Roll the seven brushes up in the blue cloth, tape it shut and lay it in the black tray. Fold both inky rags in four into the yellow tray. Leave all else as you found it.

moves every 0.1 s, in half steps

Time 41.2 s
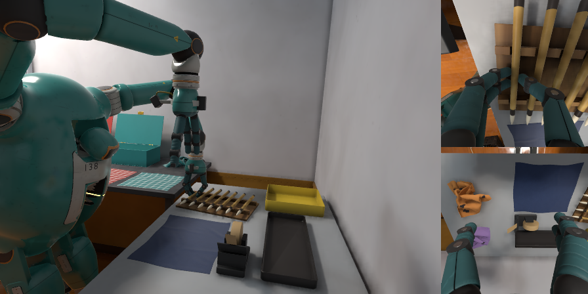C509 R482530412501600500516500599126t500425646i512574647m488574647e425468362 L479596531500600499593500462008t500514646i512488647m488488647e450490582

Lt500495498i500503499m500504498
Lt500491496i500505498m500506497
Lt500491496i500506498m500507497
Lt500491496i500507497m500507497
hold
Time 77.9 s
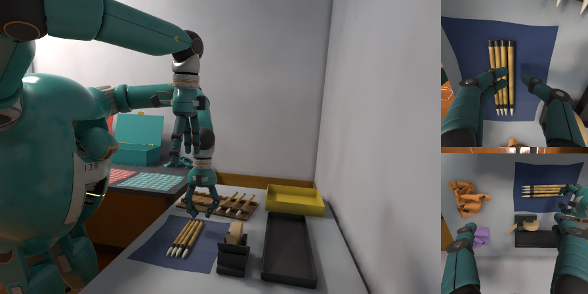C509 R482530412501600500516500599126t500425646i512574647m488574647e425468362 L490587465500600499597500477023t500521646i512481647m488481647e472494530

L536496589500508500500e493488566
L536496589502508500500
L536498589502506502500
L538496588500506500500
L538496588500508500500
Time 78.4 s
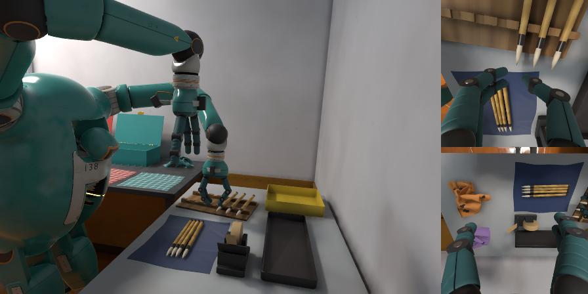C509 R482530412501600500516500599126t500425646i512574647m488574647e425468362 L500586488500600499596500470023t500521646i512481647m488481647e469492548

L536496589500508500500
L536496589502506500500
L536496585502506500500
L534500579500506500500
L527506563500506500500
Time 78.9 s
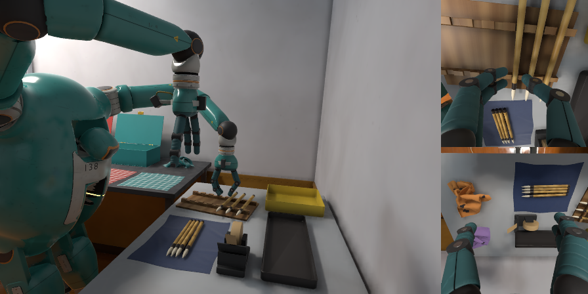C509 R482530412501600500516500599126t500425646i512574647m488574647e425468362 L510585511500600499593500464023t500521646i512481647m488481647e465494562

L518514545
L511516524
L504514508
L500508500
hold
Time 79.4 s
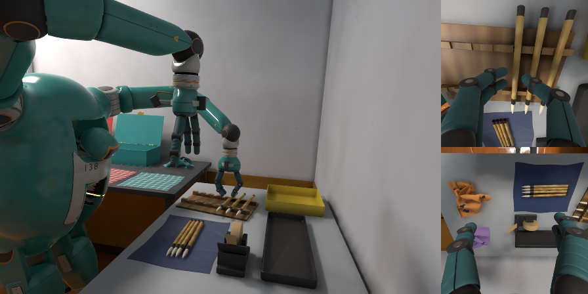C509 R482530412501600500516500599126t500425646i512574647m488574647e425468362 L512589517500600499593500463023t500521646i512481647m488481647e464496564

hold
L500504500
L500508500
L502516500e504502492
L502520498
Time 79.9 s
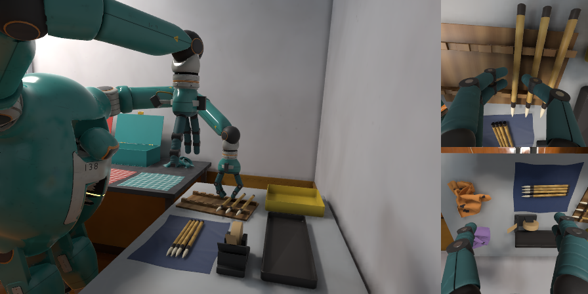C509 R482529412501600500516500599126t500425646i512574647m488574647e425468362 L513591517500600500593500463023t500521646i512481647m488481647e464497563

L502522498
L500524500
L502518500
L502512500
hold
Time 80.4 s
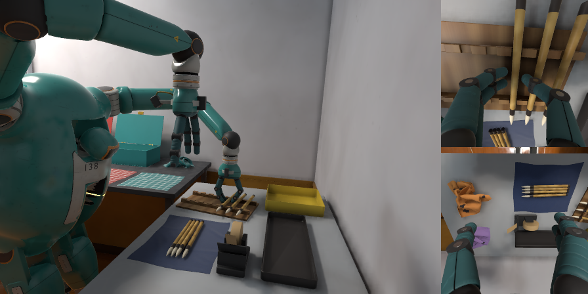C509 R482530412501600500516500599126t500425646i512574647m488574647e425468362 L513596517500600500593500463023t500521646i512481647m488481647e465499562

hold
hold
Lt500494500i500505500m500506500
hold
Lt500494500i500505500
Lt500494500i500505500m500506500
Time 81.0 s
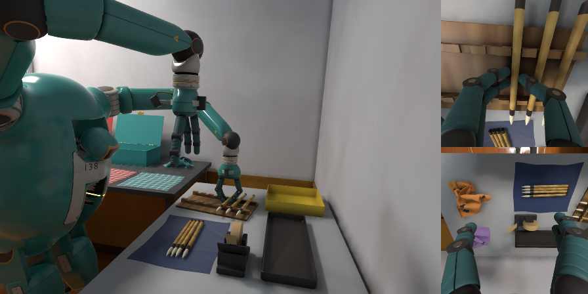C509 R482530412501600500516500599126t500425646i512574647m488574647e425468362 L513596517500600500593500463012t500515646i512486647m488486647e465499562

Lt500494500i500505500m500506500
Lt500499500i500505500m500503500
Lt500497498i500502499m500503498
Lt500493497i500504498m500505497
Lt500489495i500505497m500507497
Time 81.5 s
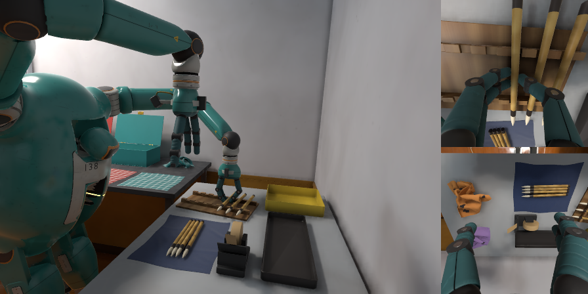C509 R482530412501600500516500599126t500425646i512574647m488574647e425468362 L513596517500600500593500463007t500513646i512488647m488489646e465499562

hold
Li500506498
hold
Lm500504499
Lt500498500i500502499
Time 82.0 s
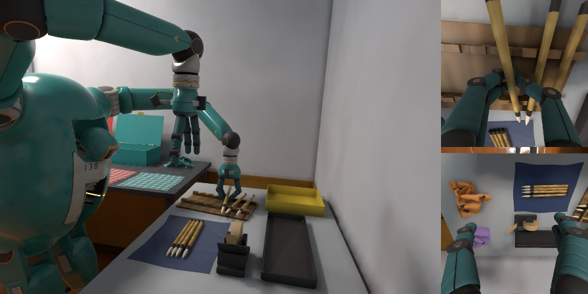C509 R482530412501600500516500599126t500425646i512574647m488574647e425468362 L513596517500600500593500463000t500504642i512493645m488494645e465499562

hold
Lt500515504i500489502m500488502
Lt500515503
hold
hold
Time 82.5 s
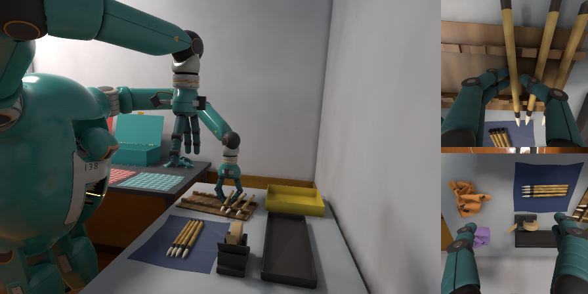C509 R482530412501600500516500599126t500425646i512574647m488574647e425468362 L513596517500600500593500463018t500518645i512483646m488483647e465499562

hold
hold
hold
hold
hold
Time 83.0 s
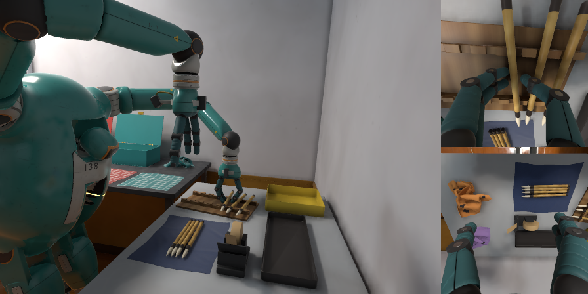C509 R482530412501600500516500599126t500425646i512574647m488574647e425468362 L513596517500600500593500463019t500519645i512483646m488482647e465499562

hold
hold
hold
L498498500500494500500
L498496498500486500500
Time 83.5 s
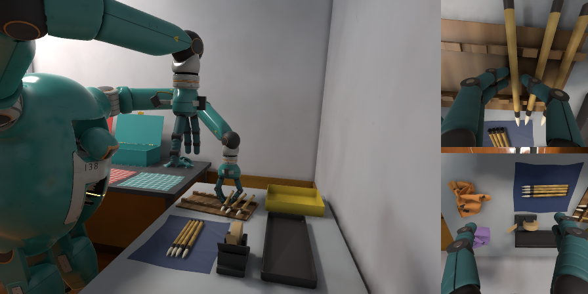C509 R482530412501600500516500599126t500425646i512574647m488574647e425468362 L513596517500600500594500466019t500519645i512483646m488482647e465499562

L500494498500482500500
L500494498500482500500
L500496500500488500500
hold
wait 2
Lt500495500i500505500m500506500
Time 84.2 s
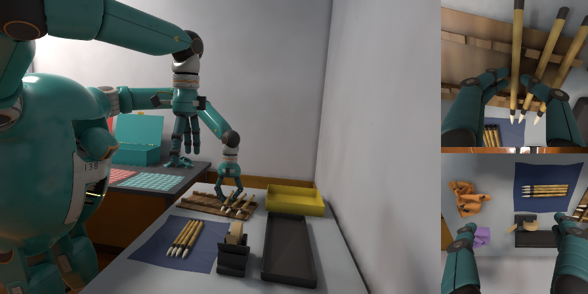C509 R482530412501600500516500599126t500425646i512574647m488574647e425468362 L513594517500600500597500476019t500519645i512483646m488482647e465498562

hold
Lt500495500i500505500m500506500
Lt500495500i500505500m500506500
Lt500499500i500505500m500501499
Lt500498499i500501499m500503499
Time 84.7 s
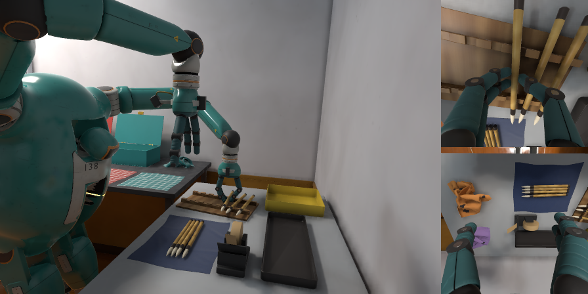C509 R482529412501600500516500599126t500425646i512574647m488574647e425468362 L513594517500600500597500476009t500514646i512488647m488488648e465498562

Lt500495497i500503498m500505497
Lt500491496i500505497m500507497
Lt500491496i500506497m500507497
Li500506498
hold
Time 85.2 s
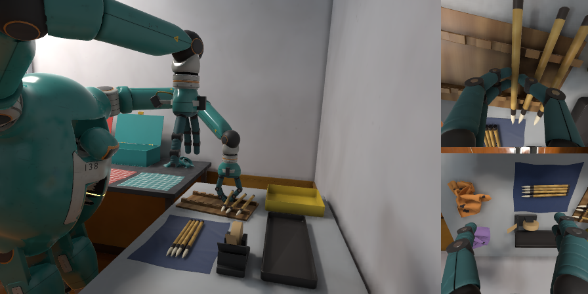C509 R482530412501600500516500599126t500425646i512574647m488574647e425468362 L513595517500600500597500476008t500513645i512488646m488489647e465498562

Lt500492497
hold
L500496498
L500490498
L500480500
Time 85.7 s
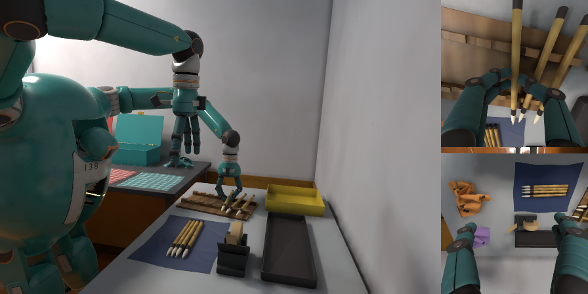C509 R482530412501600500516500599126t500425646i512574647m488574647e425468362 L513594517500600500597500476008t500513645i512488646m488489647e465498562

L498470500
L495468486
L491476466
L483490443500498500500
L479498423
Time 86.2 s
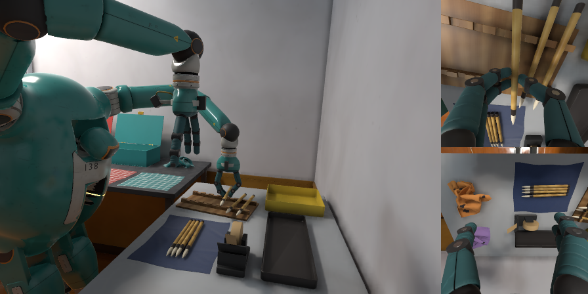C509 R482530412501600500516500599126t500425646i512574647m488574647e425468362 L511587510500600500597500476008t500513645i512488646m488489647e465494560

L474504411
L474506411500498500500e521498441
L474506409
L474506409
L474504407498498500500
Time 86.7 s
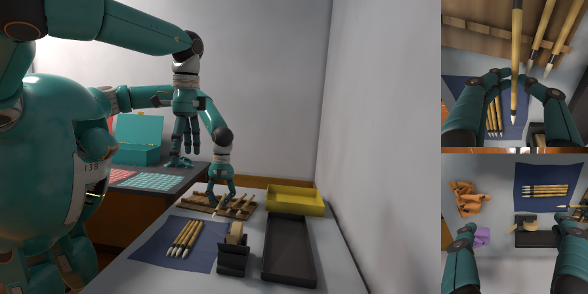C509 R482530412501600500516500599126t500425646i512574647m488574647e425468362 L504589489500600500597500477008t500513645i512488646m488489647e471495544

L474504409
L474506411500498500500
L476506411500498500500
L476506411
L474506413498498500500
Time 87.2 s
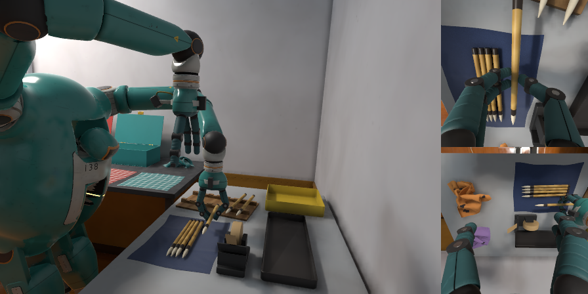C509 R482530412501600500516500599126t500425646i512574647m488574647e425468362 L496590462500600500598500479008t500513645i512488646m488489647e473498525

L477510427
L484516449
L491524472
L498528490
L498528500
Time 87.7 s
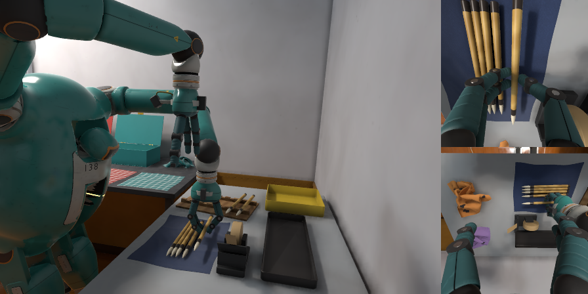C509 R482530412501600500516500599126t500425646i512574647m488574647e425468362 L492595450500600499598500480008t500513645i512488646m488489647e472503514

L496520502e498504492
L492512500e498498494
L490504500
L488498503
L494486502
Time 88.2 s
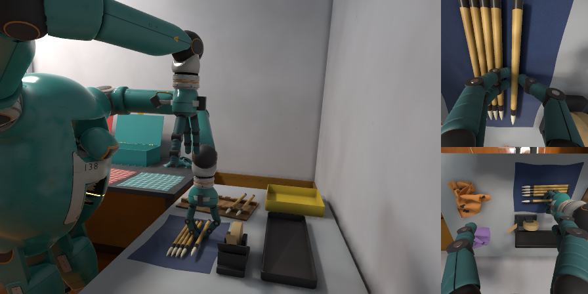C509 R482530412501600500516500599126t500425646i512574647m488574647e425468362 L490598450500600499598500480008t500513645i512488646m488489646e472503514

L494478500
L488478503
L476482505
L462490508
L452496508
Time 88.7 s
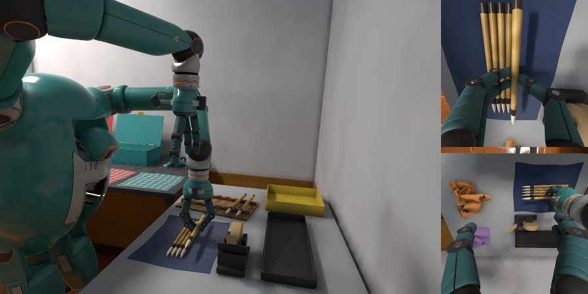C509 R482530412501600500516500599126t500425646i512574647m488574647e425468362 L485593451500600499598500480008t500513645i512488646m488489646e472498516

L450498508
L460502506
L474508505
L486512503i500507497
L494510500
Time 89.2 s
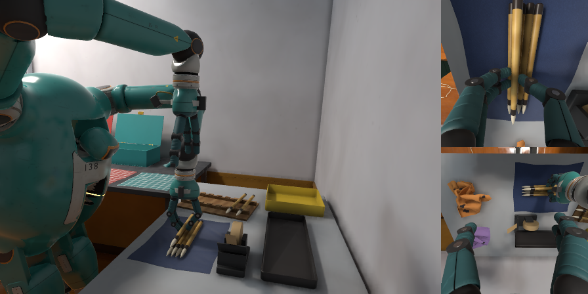C509 R482530412501600500516500599126t500425646i512574647m488574647e425468362 L476595453500600499598500480008t500513645i512488646m488489646e472497518

L498506500
hold
hold
hold
L502504500
hold
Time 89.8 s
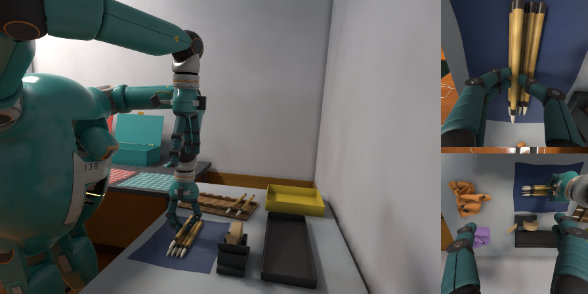C509 R482530412501600500516500599126t500425646i512574647m488574647e425468362 L476596453500600499598500480008t500513645i512488646m488489646e472497517

L500504500
hold
hold
hold
Lt500496499i500503499m500503499
Lt500499500i500501500m500501500
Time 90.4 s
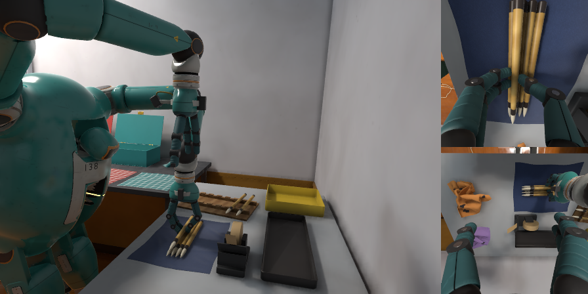C509 R482530412501600500516500599126t500425646i512574647m488574647e425468362 L476596453500600499598500480008t500514645i512488646m488489647e472498517

Lt500501500i500498500m500498500
Lt500503500i500497500m500497500
Lt500504500i500496500m500496500
Lt500505500i500495500m500494500
hold
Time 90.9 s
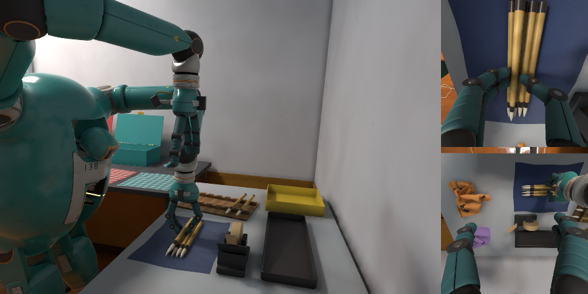C509 R482530412501600500516500599126t500425646i512574647m488574647e425468362 L476596453500600499598500480017t500518646i512484646m488484647e472498517

Li500497500
Li500498500
hold
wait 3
L500494500
L500486500
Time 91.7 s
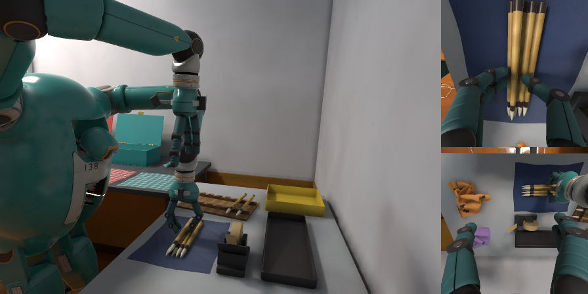C509 R482530412501600500516500599126t500425646i512574647m488574647e425468362 L476595453500600499598500480022t500520646i512481646m488481647e472497517

L500476500
L502470504
L511470518
L523474531500502500500
L536482548500506500500
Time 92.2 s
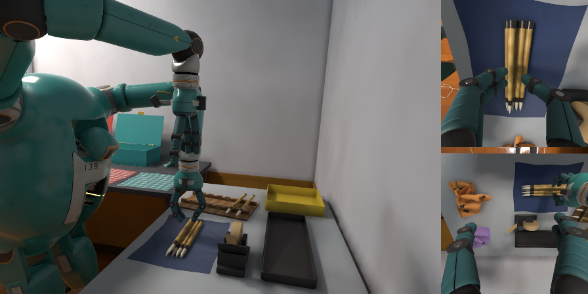C509 R482530412501600500516500599126t500425646i512574647m488574647e425468362 L480588458500600499598500479022t500520646i512481646m488481647e472493522

L545490562502506500500
L549496572502506500500
L551498574500506500500
L553498574500506500500
L553496574500506500500
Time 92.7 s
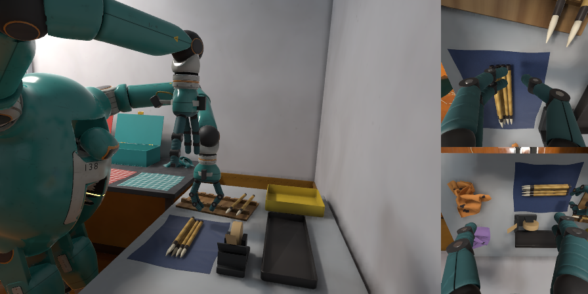C509 R482530412501600500516500599126t500425646i512574647m488574647e425468362 L494587477500600499596500473022t500520646i512481646m488481647e471492538

L551496572500506500500e492496546
L553496574502506500500
L553494572502506500500
L553496574500506500500
L551496574500506500500
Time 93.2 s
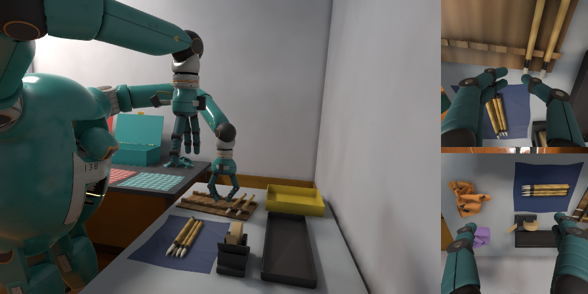C509 R482529412501600500516500599126t500425646i512574647m488574647e425468362 L508586496500600499595500468022t500520646i512481646m488481647e469493550

L551498574502506500500
L551498570502506500500
L545502564500506500500
L536506550500504498500
L526514535500504498500
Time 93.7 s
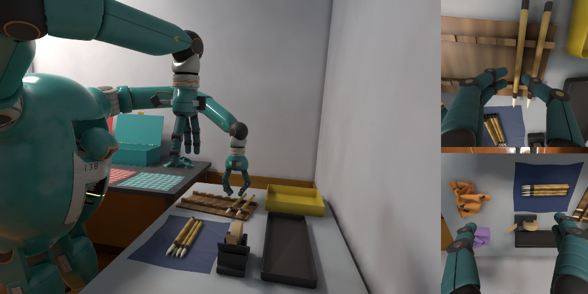C509 R482530412501600500516500599126t500425646i512574647m488574647e425468362 L520586512500600499593500463022t500520646i512481646m488481647e467497557

L513516517
L504514506
L500508500
hold
hold
hold
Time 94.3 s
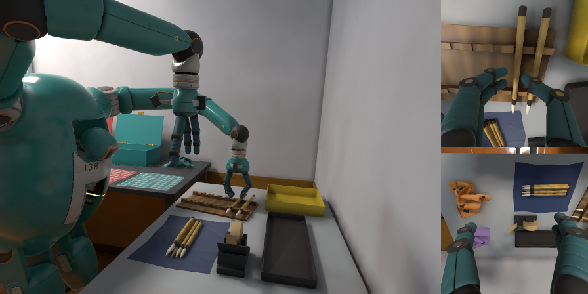C509 R482530412501600500516500599126t500425646i512574647m488574647e425468362 L521589514500600499593500462022t500520646i512481646m488481647e467499557

L500504500
L502508498
L502514498
L502518498500502500500
L502522500
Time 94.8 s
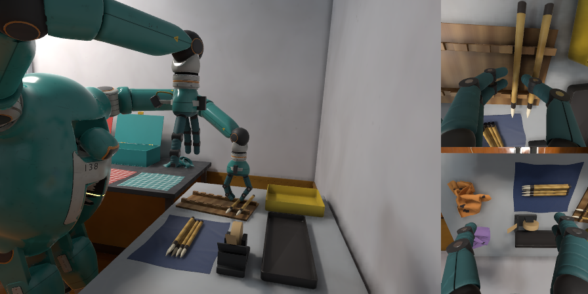C509 R482530412501600500516500599126t500425646i512574647m488574647e425468362 L521592513500600499592500461022t500520646i512481646m488481647e468500556

L502522500500502500500
L502516498
L502510498
hold
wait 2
Lt500495500i500504500m500506500
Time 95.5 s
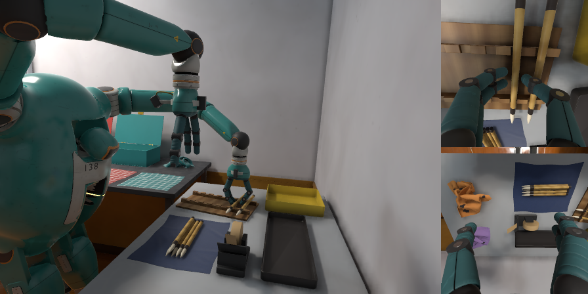C509 R482530412501600500516500599126t500425646i512574647m488574647e425468362 L522595513500600499592500461022t500520646i512481646m488481647e468503555

hold
Lt500495500i500504500m500506500
Lt500495500i500505500m500506500
Lt500495500m500506500
Lt500499500i500505500m500501500
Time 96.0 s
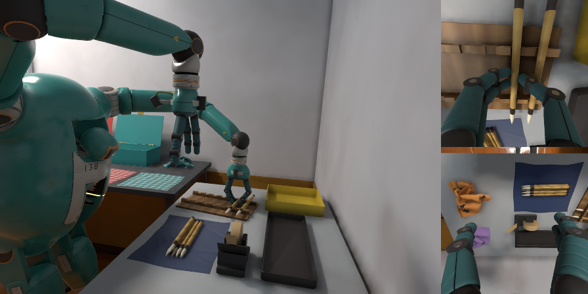C509 R482530412501600500516500599126t500425646i512574647m488574647e425468362 L522595513500600499592500461010t500514646i512487647m488488648e468503555

Lt500500499i500505500
Lt500496498i500501499m500505498
Lt500492497i500502498m500507497
Lt500489496i500504498m500509497
Lt500489496i500506498
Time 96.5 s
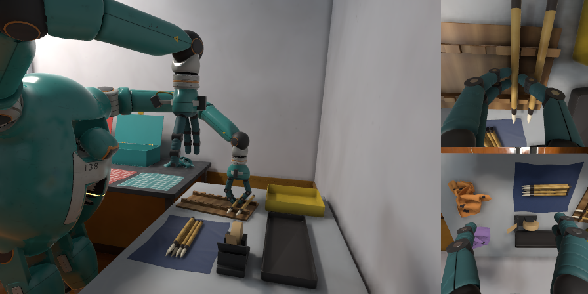C509 R482530412501600500516500599126t500425646i512574647m488574647e425468362 L522595513500600499592500461008t500513645i512487646m488489647e468503555

hold
hold
L500496500t500491497m500509497
L500488500
L500476500
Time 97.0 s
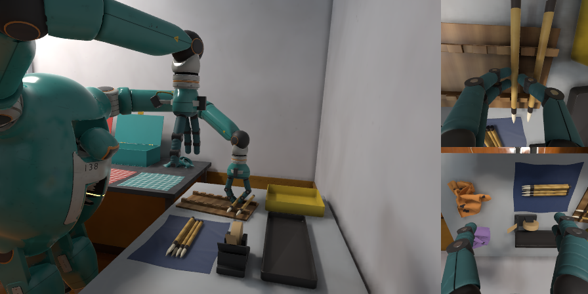C509 R482530412501600500516500599126t500425646i512574647m488574647e425468362 L522594513500600499592500461008t500513646i512488646m488489647e468502555

L498470498
L491468486
L483472473500498500500
L472482453500496500500e503476484
L461492436500494500500
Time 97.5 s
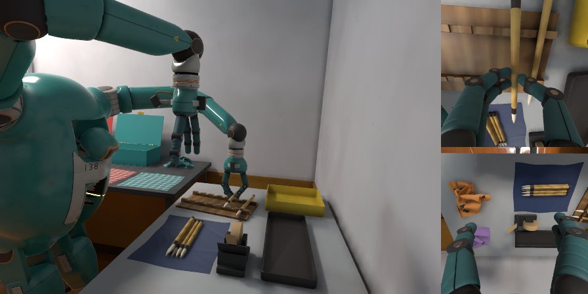C509 R482529412501600500516500599126t500425646i512574647m488574647e425468362 L517587506500600500593499463008t500513646i512488646m488489647e468497555

L455498426500492502500
L450500420500492502500
L450498418500492500500
L450498418500492500500
L450500420498492500500
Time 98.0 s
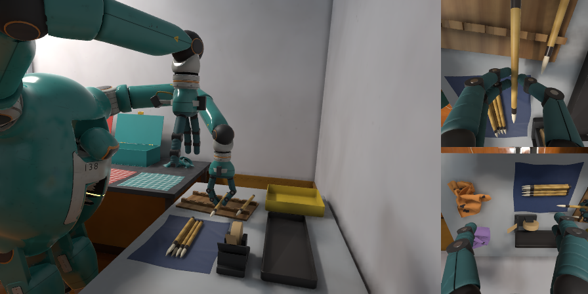C509 R482530412501600500516500599126t500425646i512574647m488574647e425468362 L503587485500600500595500470008t500513646i512488646m488489647e470494545

L450500418498494500500
L448500418498494500500e507492442
L450498420500492500500
L448500418500492500500
L451500422500492500500
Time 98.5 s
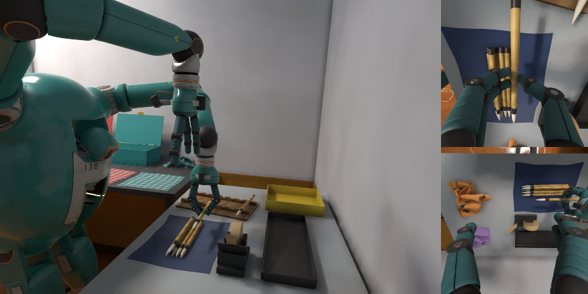C509 R482530412501600500516500599126t500425646i512574647m488574647e425468362 L489587463500600500597500477008t500513646i512488646m488489647e472492529

L457504430498494502500
L465508441498494502500
L476516461
L487522481
L496528494
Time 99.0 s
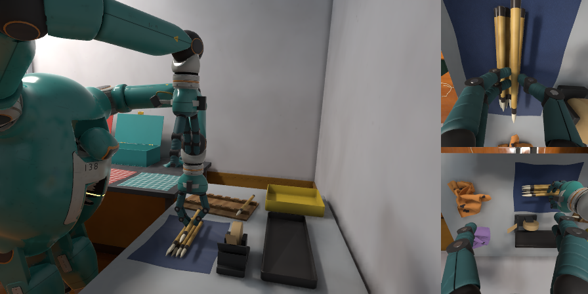C509 R482530412501600500516500599126t500425646i512574647m488574647e425468362 L482591452500600499598500480008t500513646i512488646m488489647e472495518

L500528498
L500520500
L500512500500500498500
hold
hold
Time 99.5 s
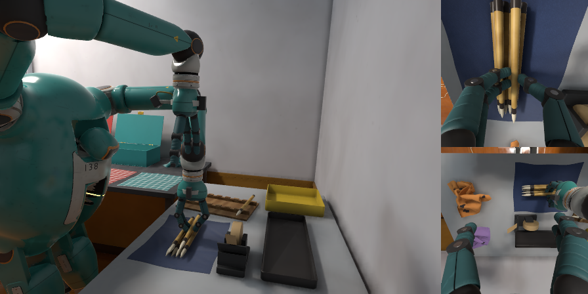C509 R482529412501600500516500599126t500425646i512574647m488574647e425468362 L482594452500600499598500480008t500513646i512488646m488489647e472498517

hold
L500502500500502500500
L500504500500506500500
hold
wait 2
Lt500495498i500504498m500504498
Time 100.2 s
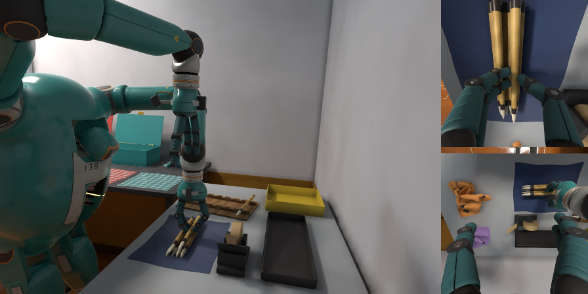C509 R482530412501600500516500599126t500425646i512574647m488574647e425468362 L482595452500600499597500477008t500513646i512488646m488489647e472498517

Lt500501500i500501500m500501500
Lt500502500i500498500m500498500
Lt500503500i500497500m500497500
Lt500502500i500496500m500496500
Lt500502500
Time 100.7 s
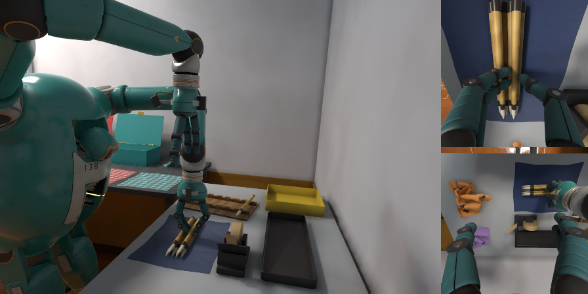C509 R482530412501600500516500599126t500425646i512574647m488574647e425468362 L482595452500600499597500477014t500516646i512485646m488486647e472498517

Li500499500
Li500501500m500498500
hold
hold
hold
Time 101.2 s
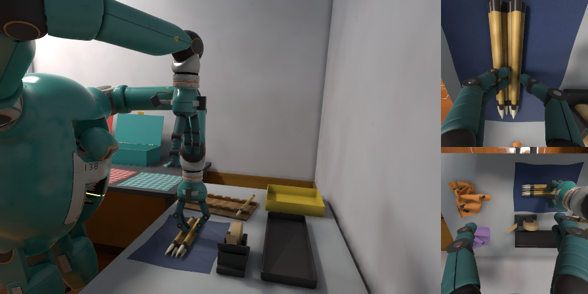C509 R482530412501600500516500599126t500425646i512574647m488574647e425468362 L482595452500600499597500477016t500517646i512485647m488484647e472498517

L500494500
L500488500500498500500
L500476502
L504468504500498500500m500500499
L513468515t500499499m500501499
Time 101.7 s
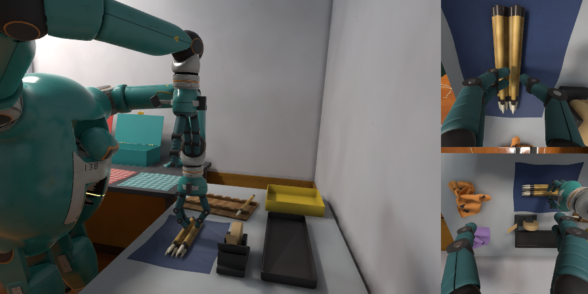C509 R482530412501600500516500599126t500425646i512574647m488574647e425468362 L483590452500600499598500479016t500517646i512485647m488483647e472495518

L523476531
L538486548500502500500
L551492562500506500500
L557496570502506502500
L557496570502506500500e498498546
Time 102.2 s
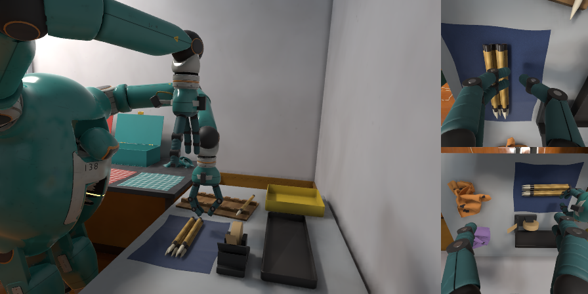C509 R482530412501600500516500599126t500425646i512574647m488574647e425468362 L493586465500600500597500476015t500516645i512485647m488484646e472494529

L557496570500508500500e496498546
L557498572500508500500
L555498572502506500500
L557496572500506500500
L557496570500506500500
